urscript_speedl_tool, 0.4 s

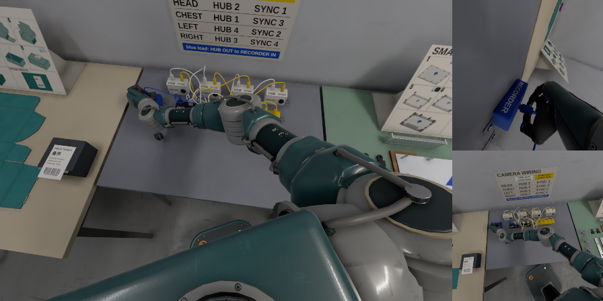R -317 624 540, 8 38 92, -100 4 8, 5, tips 16 33 106, 18 60 109, 6 45 62, -10 44 55, -22 42 50. Base. Head -18 65. Camera 676, 0 91 41, 100 0 0

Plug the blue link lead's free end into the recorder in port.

speedl(in_tool([-0.004, 0.001, -0.003, 0.00, 0.00, 0.00]), a=5)
rq_move(255)
set_thumb([-0.007, -0.032, 0.019])
set_index([-0.007, 0.030, 0.020])
set_middle([0.000, 0.000, 0.000])
set_ring([0.000, 0.000, 0.000])
set_little([0.000, 0.000, 0.000])
set_base([0.000, 0.000, 0.000])
set_head([0.00, 0.00])
